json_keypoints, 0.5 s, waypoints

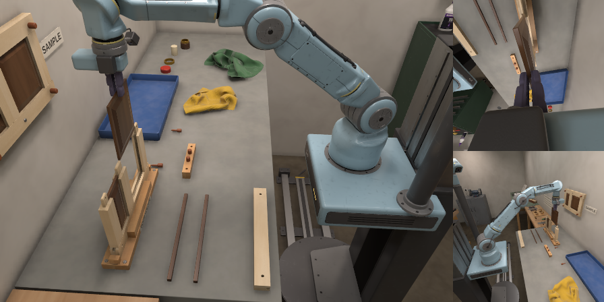R 679 166 351, 0 3 -100, 100 0 0, 5. Base. Camera 408 843 745, 3 -77 -63, -100 -6 2
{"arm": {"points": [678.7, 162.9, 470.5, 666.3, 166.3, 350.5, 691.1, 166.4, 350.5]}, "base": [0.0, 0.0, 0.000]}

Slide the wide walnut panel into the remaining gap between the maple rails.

{"arm": {"points": [678.7, 171.3, 455.1, 668.0, 171.7, 335.2, 688.0, 171.8, 335.1]}}
